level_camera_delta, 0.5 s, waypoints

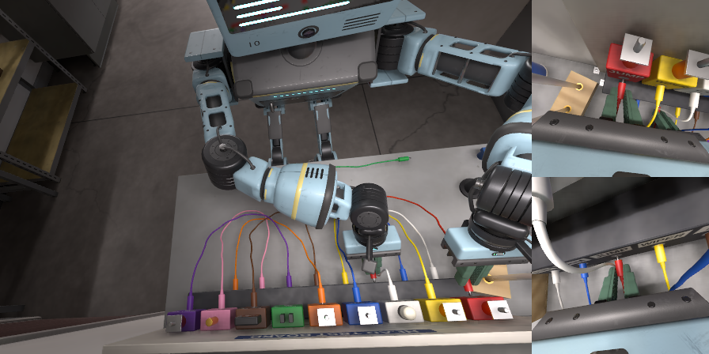R 164 687 46, 15 86 -49, -99 14 -6, 12. L 306 568 20, 3 87 -49, -100 1 -4, 12. Base. Camera 734, -13 91 40, 99 14 0

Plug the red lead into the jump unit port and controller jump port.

R501501479500500500488 L501500479500500500488 B499500500
